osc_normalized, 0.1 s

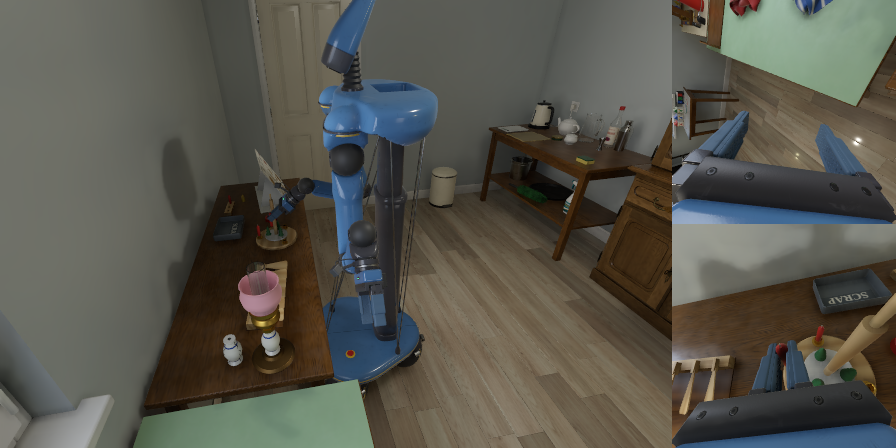R 406 -127 932, 78 5 -62, 7 -100 0, 13. L 68 649 1030, -2 68 -73, 17 -72 -67, 94. Base. Camera 182 1246 1668, -5 -86 -50, -100 8 -5

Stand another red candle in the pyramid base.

[-0.080, -0.017, -0.104, 0.000, 0.006, 0.011, 0.83, 0.000, 0.000, 0.000, 0.000, 0.000, 0.000, -1.00, 0.000, 0.000, 0.000]
